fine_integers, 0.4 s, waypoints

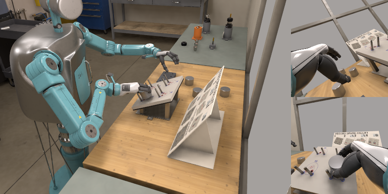R 447 -14 987, 61 54 -58, 79 -44 42, 50, tips 15 13 124, 21 78 125, 4 78 125. L 609 262 995, 44 -64 -63, -58 34 -74, 72, tips 15 -3 124, 21 -90 126, 4 -90 125. Base. Camera 493 -1077 1620, -3 84 -53, 100 2 -3
44723,-1432,98667,-21867,-16070,-14015,4981,1520,1332,12421,2084,7806,12521,417,7821,12519,60910,26158,99495,-11713,24599,-12863,7236,1515,-297,12428,2131,-9020,12565,390,-9046,12514,0,0,0

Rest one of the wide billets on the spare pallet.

44891,-1486,98059,-21923,-16201,-14004,3493,1715,3293,12111,2045,6520,12326,445,7150,12384,60890,26162,99527,-11705,24591,-12872,7237,1523,-298,12430,2126,-9043,12563,395,-9068,12515,0,-1,0
